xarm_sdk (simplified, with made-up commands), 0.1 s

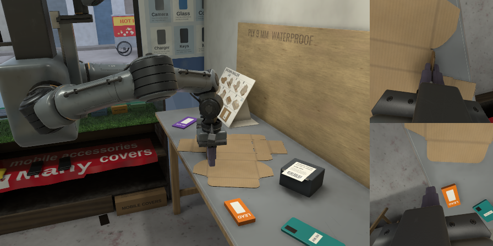R 525 -239 137, 1 0 -100, 99 -17 1, 0. L 616 52 53, -14 -33 -93, -92 39 0, 6. Base. Camera 207 -1049 637, 25 89 -37, 96 -28 -3
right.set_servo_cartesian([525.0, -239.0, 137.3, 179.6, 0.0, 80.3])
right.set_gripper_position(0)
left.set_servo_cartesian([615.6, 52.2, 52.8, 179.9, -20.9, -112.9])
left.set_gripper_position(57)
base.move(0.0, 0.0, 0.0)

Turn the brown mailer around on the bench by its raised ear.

right.set_servo_cartesian([524.2, -238.9, 136.8, 179.6, 0.0, 80.3])
left.set_servo_cartesian([594.7, 34.6, 51.8, 179.8, -21.1, -102.8])
left.set_gripper_position(4)
base.move(-0.2, 0.2, 0.0)
